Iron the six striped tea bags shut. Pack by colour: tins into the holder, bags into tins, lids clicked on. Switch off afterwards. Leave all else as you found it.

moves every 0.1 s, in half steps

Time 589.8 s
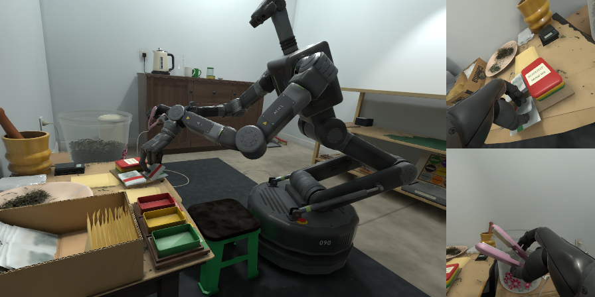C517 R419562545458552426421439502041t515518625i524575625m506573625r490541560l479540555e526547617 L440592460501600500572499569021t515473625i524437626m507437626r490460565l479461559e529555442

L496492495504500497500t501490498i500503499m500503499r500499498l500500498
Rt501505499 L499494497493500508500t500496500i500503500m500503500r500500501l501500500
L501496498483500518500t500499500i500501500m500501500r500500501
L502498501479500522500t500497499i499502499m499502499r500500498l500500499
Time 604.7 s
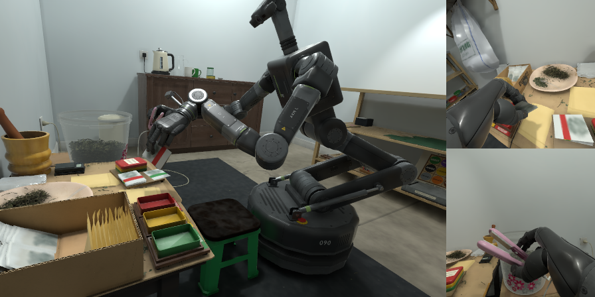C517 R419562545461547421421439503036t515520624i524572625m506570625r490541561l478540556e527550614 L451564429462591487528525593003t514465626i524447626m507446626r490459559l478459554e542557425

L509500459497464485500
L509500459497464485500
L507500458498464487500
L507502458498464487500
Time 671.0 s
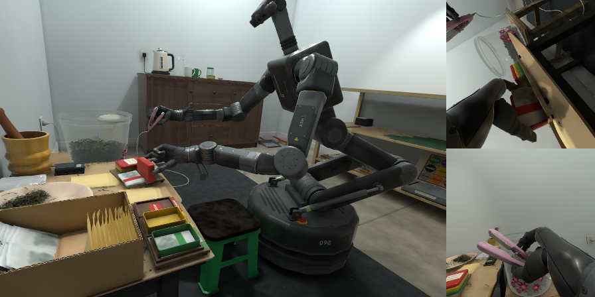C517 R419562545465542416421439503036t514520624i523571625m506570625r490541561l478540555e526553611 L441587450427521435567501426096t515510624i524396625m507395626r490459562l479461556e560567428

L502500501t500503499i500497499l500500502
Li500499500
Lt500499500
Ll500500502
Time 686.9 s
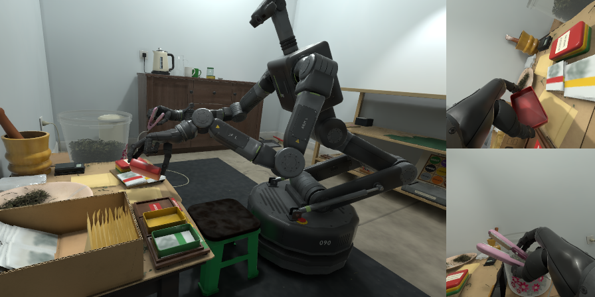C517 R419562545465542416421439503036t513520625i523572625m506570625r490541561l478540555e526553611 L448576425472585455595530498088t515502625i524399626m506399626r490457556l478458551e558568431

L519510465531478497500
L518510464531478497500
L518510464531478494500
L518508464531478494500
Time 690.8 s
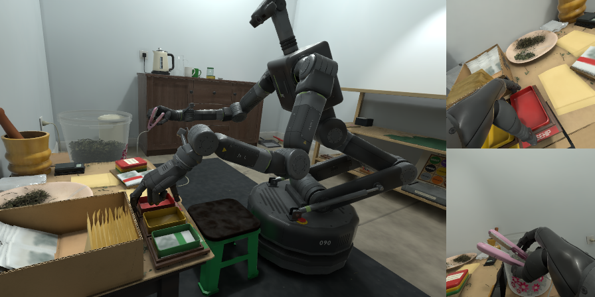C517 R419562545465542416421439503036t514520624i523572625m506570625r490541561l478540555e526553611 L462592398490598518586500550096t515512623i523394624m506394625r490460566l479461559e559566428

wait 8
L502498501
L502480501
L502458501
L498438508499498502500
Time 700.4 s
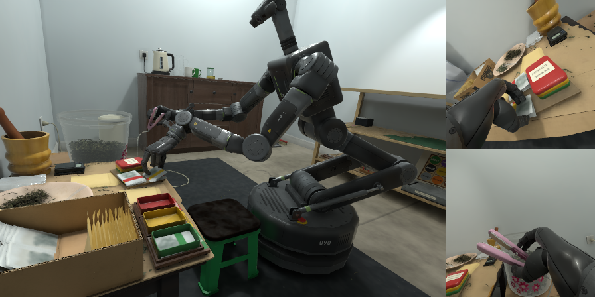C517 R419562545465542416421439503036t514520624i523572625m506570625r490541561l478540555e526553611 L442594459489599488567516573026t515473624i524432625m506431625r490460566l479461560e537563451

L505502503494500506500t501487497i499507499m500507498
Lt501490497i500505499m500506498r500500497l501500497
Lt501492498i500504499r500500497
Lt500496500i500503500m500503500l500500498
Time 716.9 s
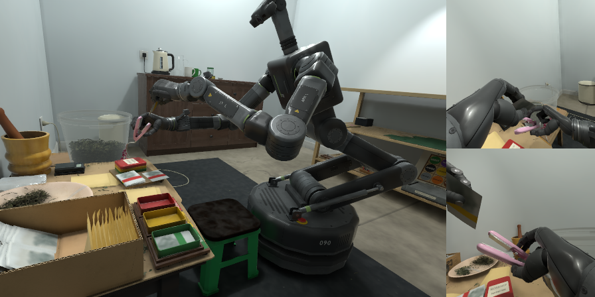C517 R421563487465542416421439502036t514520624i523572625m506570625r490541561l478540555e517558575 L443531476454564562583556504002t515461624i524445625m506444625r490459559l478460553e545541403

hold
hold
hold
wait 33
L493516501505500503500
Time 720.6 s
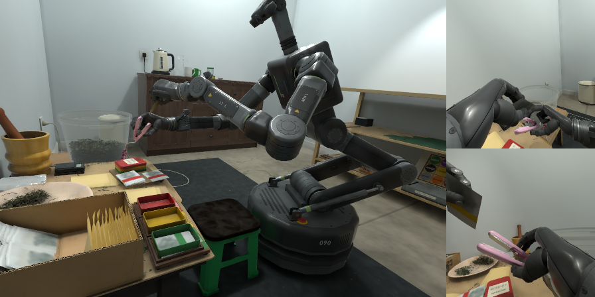C517 R421563487465542416421439502036t514520624i523572625m506570625r490541561l478540555e517558575 L443531476454564562583556504002t515461624i524445625m506444625r490459559l478460553e545541403

L485532503509500505500
L480538507509500505500
L483532511507498504500
L485528515505498503500
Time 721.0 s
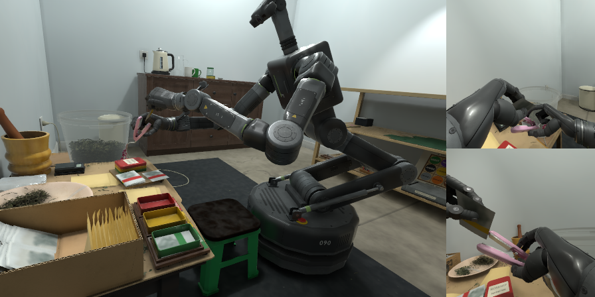C517 R421563487465542416421439502036t514520624i523572625m506570625r490541561l478540555e517558575 L439538477452558565581558508002t515461624i524445625m506444625r490459559l478460553e546545406

L486524517
L487520520
L487520520
L487522520
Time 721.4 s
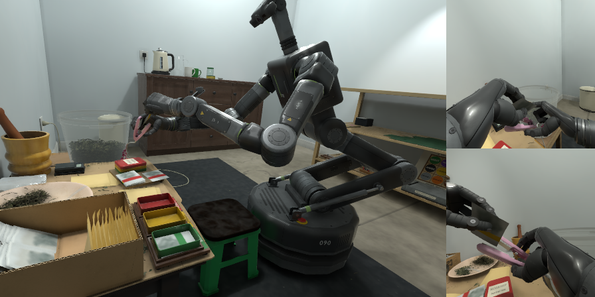C517 R421563487465542416421439502036t514520624i523572625m506570625r490541561l478540555e517558575 L436542481451558566581558509002t515461624i524445625m506444625r490459559l478460553e544548411

L487520523
L487520520
L487520520
L490516515
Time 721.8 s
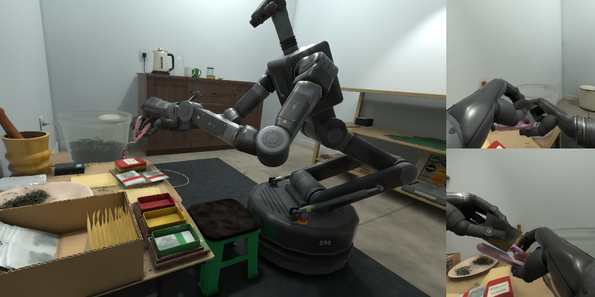C517 R421563487465542416421439502036t514520624i523572625m506570625r490541561l478540555e517558575 L432547486451558566581558509002t515461624i524445625m506444625r490459559l478460553e541551416

L496510511
hold
L501502503
hold
hold
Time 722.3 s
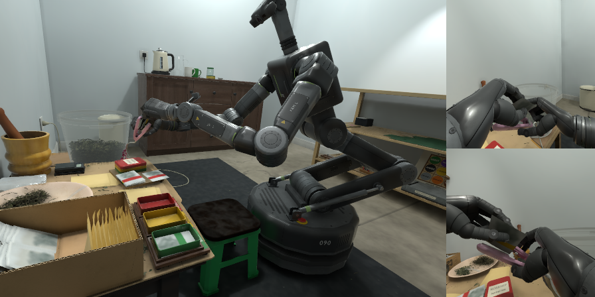C517 R421563487465542416421439502036t514520624i523572625m506570625r490541561l478540555e517558575 L432547486451558565581558509002t515461624i524445625m506444625r490459559l478460553e541552418

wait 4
Rt500507499i500497499m500497499
Rt501517496i500492498m500492497
Rt502529491i499486496m500487495r500501498l501500499
Rt503533488i498484496m500485494l500501498
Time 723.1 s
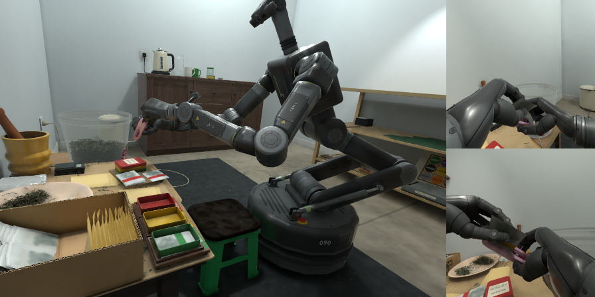C517 R421563487465542416421439502025t514527623i523567624m506567624r490541561l478540555e517558575 L432547486451558565581558509002t515461624i524445625m506444625r490459559l478460553e541552418

Rt503527490m499486495r500500497
Rt503528490i499485496m499484495r499501497l500501498
Rm499484494l500501498
Rt503529489
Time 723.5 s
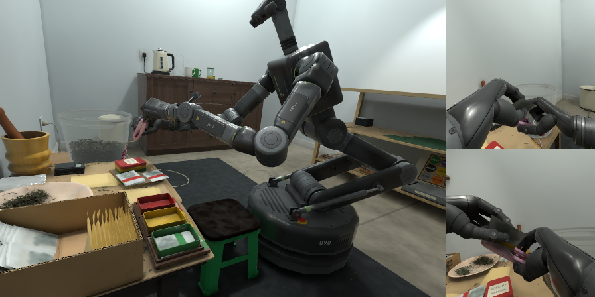C517 R421563487465542416421439502023t513527623i523565624m506565624r490542557l478542552e517558575 L432547486451558565581558509002t515461624i524445625m506444625r490459559l478460553e541552418

hold
hold
hold
hold
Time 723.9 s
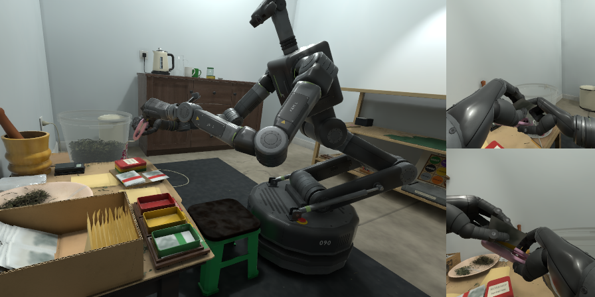C517 R421563487465542416421439502023t513527623i524565624m506565624r490543556l478542551e517558575 L432547486451558565581558509002t515461624i524445625m506444625r490459559l478460553e541552418

hold
hold
hold
Rt504530488r500501499l500500499
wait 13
Rt505530488m499485494
hold
hold
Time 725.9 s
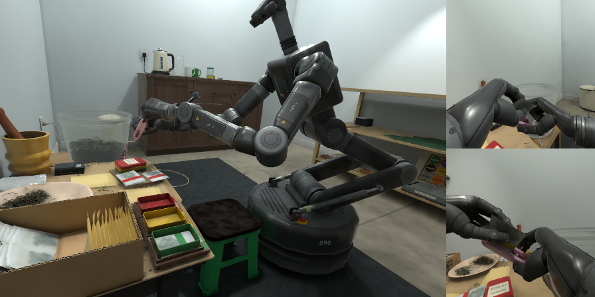C517 R421563487465542416421439502023t514527623i524566624m506565624r490543556l478542551e517558575 L432547486451558565581558509002t515461624i524445625m506444625r490459559l478460553e541552418

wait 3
Rt503525491i498488496m500488495
Rt501510498i499496499m500495499
Rt500499500i500501500m500501500
Rt500499500
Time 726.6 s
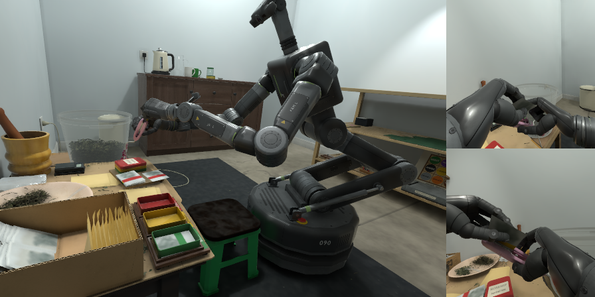C517 R421563487465542416421439502026t514526624i523566625m506566625r490543556l478542551e517558575 L432547486451558565581558509002t515461624i524445625m506444625r490459559l478460553e541552418

Rt500499500i501502500m500502500
Rt500500499i500502500m500502500
Rt501502499
hold
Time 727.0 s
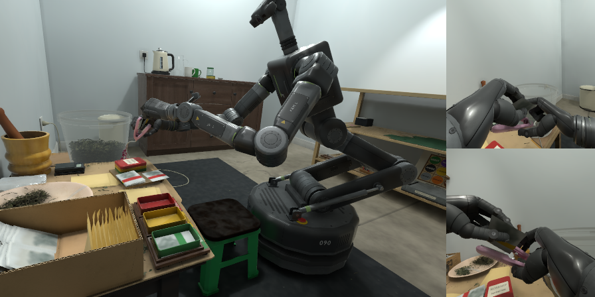C517 R421563487465542416421439502037t513519624i524571625m506570625r490543556l478542551e517558575 L432547486451558565581558509002t515461624i524445625m506444625r490459559l478460553e541552418

Rt502503500i500501500m500501500r500497508l501497507
Rt502506500i500498500m500498500r500497509
Rr500498506l501498505
Rt500507500r500501500l501500500
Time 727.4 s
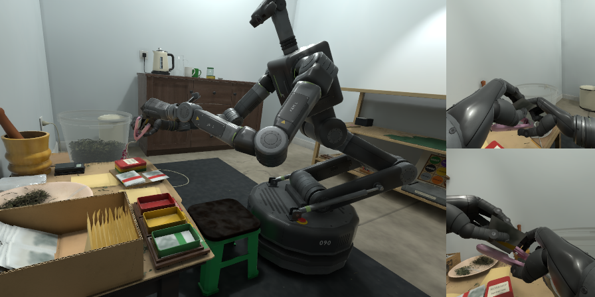C517 R421563487465542416421439502036t515520624i524572625m506570625r490540564l478539557e517558575 L432547486451558565581558509002t515461624i524445625m506444625r490459559l478460553e541552418

Rr500501498
hold
hold
hold
Rt500504499i500499500m500499500r500500499l500501499
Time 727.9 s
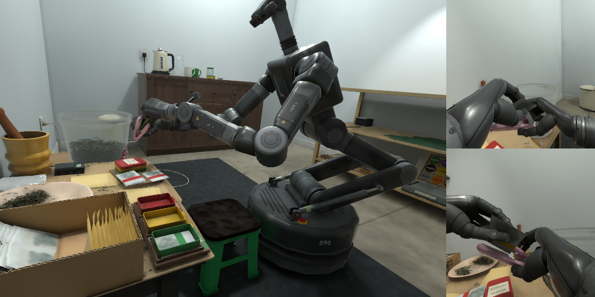C517 R421563487465542416421439502036t514520625i524571625m506570625r490541562l479539556e517558575 L432547486451558565581558509002t515461624i524445625m506444625r490459559l478460553e541552418

Rt500503499 L505496496
Rr500499500l500500501 L514482483
Rm500499499 L524470470
Rt500506499i500498499m500498499l500500501 L529464464
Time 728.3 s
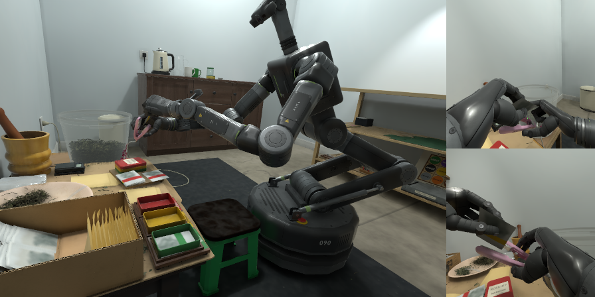C517 R421563487465542416421439502038t513519624i524572626m506570625r490540562l478540557e517558575 L435543482451558565581558509002t515461624i524445625m506444625r490459559l478460553e543550414

Rr500501499l500500499 L529468464499498497500
L526482462498492495500
R501500514 L522500460499484493500
R500500555 L521520457499474490500
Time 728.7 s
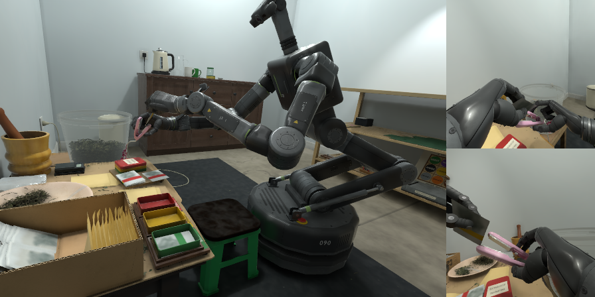C517 R421563489465542416421439502037t513519624i524572625m506570625r490541561l478540556e517558576 L440541473448560561582555515002t515461624i524445625m506444625r490459559l478460553e548550409

R497500592497498501500 L518532455498468487500e537542527
R497498608 L516536454499464486500e534540530
R499498609497498501500 L516536454499464486500e530538533
R498498611496498500500 L517538452497464485500
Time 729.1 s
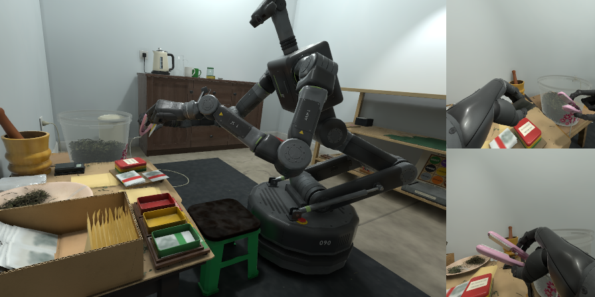C517 R420562509466541415421439502036t513520624i524571625m506570625r490541561l478540556e520557591 L443547464442566548581547534002t515461624i524445625m506444625r490459559l478460553e556558415

R498498606e519494556 L514538453497464485500
R498498606498498499500e519492552 L514538453497464485500
R498500606498498499500e517488548 L516538454497466485500
R499498609497498501500 L516534454498466487500
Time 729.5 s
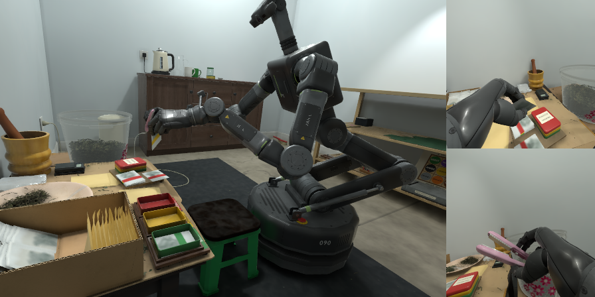C517 R419562535467539414421439502036t513520624i524571625m506570625r490541561l478540556e524556603 L447556452439574530574538555002t515461624i524445625m506444625r490459559l478460553e561564422

R499498598497498501500 L515532451499464486500
R500500555 L514528450497464485500
R500500516 L514524450497466485500
L515520451497466485500
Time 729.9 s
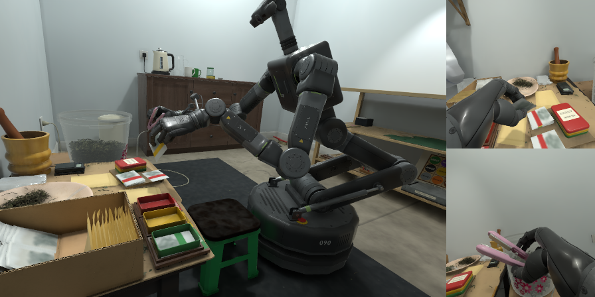C517 R419562545468538413421439502036t513520624i524571625m506570625r490541561l478540556e526554609 L450562441442580514561532572002t515461624i524445625m506444625r490459559l478460553e561567428

L515514451497464485500
L514510450497464485500
L514506450497464485500e473496512
R501500498 L514504450497466485500e468494508
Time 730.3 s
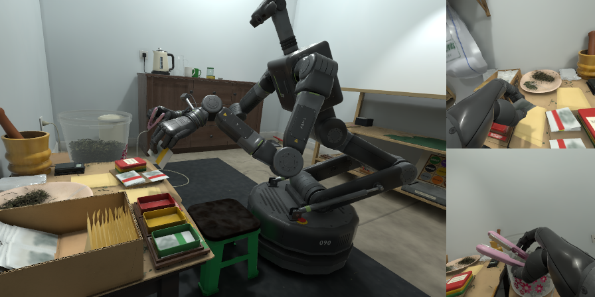C517 R419562545468538413421439502036t513520624i524571625m506570625r490541561l478540556e526554609 L454564429450587498543527586002t515461624i524445625m506444625r490459559l478460553e557568432

L513500448497466485500e468492508
L513500448499466486500e467492509
L513498448498464487500e464488508
L514502450497466485500
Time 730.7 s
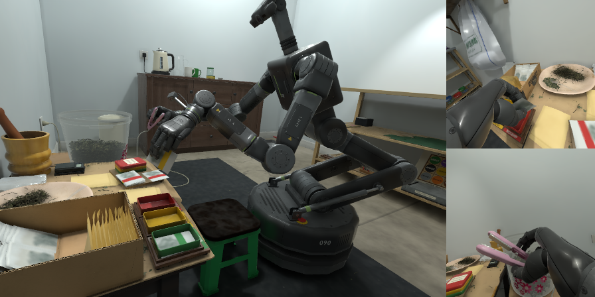C517 R419562545468538413421439502036t513520624i524571625m506570625r490541561l478540556e526554609 L457564418461591486523525594002t515461624i524445625m506444625r490459559l478460553e550566434

L513500448497466485500
Rt502506499 L513498448499466486500
L513500448499464486500
L513502448496464486500
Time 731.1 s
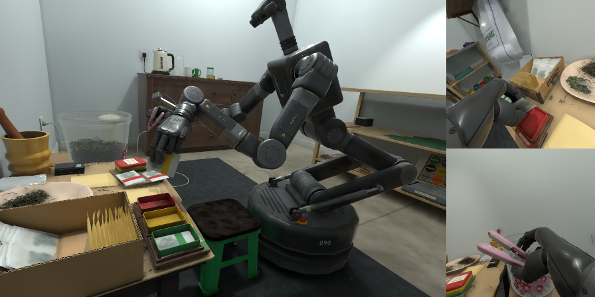C517 R419562545468538413421439502036t514520624i524572625m506570625r490541561l478540556e526554609 L460564406477594477501524597002t515461624i524445625m506444625r490459559l478460553e543562434

L513506448496466486500e465482510
L514510446497466485500e463486525
Rt500504500i500498500 L514514446499466486500e461484529
L514522441499466486500
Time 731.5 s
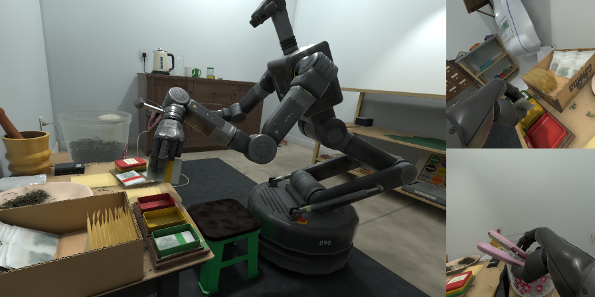C517 R419562545468538413421439502036t514520624i524572625m506570625r490541561l478540556e526554609 L464566394493596472479526594002t515461624i524445625m506444625r490459559l478460553e535559438

L517528436497466485500
L517536432496466486500e467472493
L515540435498466487500e462470502
L513544448498470487500
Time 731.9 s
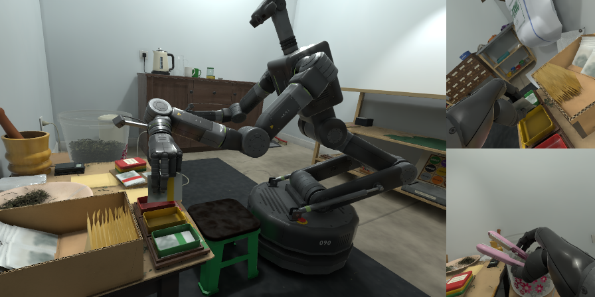C517 R419562545468538413421439502036t514520624i524571625m506570625r490541561l478540556e526554609 L468574380511595471459531586002t515461624i524445625m506444625r490459559l478460553e528553437

L511550460499476490500
L506554476
L503556490
L503548499
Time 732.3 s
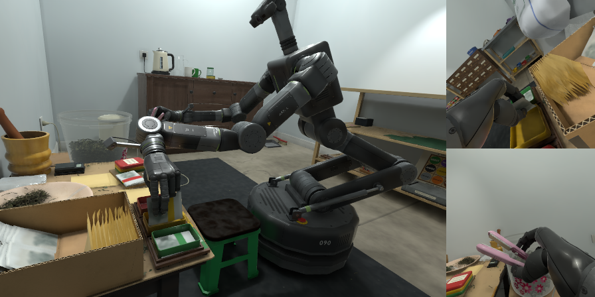C517 R419562545468538413421439502036t514520624i524571625m506570625r490541561l478540556e526554609 L469585376517594472454533582002t515461624i524445625m506444625r490459559l478460553e525550436

L501536503
L497518505505500503500t501499500i499500500m500501500r500500502l501500502
L495504509509500505500t500503500i500497500m500498500r500502503l500500502
L494496511509500505500t500505501i500496501m500496501r500503504l500501505
